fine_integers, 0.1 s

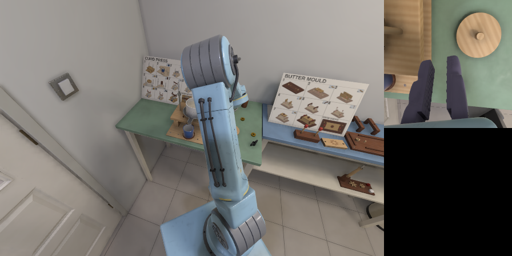R 504 -255 162, 43 -23 -87, -47 -88 0, 16. Base. Head -23 46. Camera 14 153 677, 64 -27 -72, -39 -92 0
50427,-25517,16200,28412,-7117,7458,1600,0,0,0,-4016,8013

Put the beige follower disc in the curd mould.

49327,-29368,12895,28115,-7702,7516,1600,-9,-6,4,-4023,8012
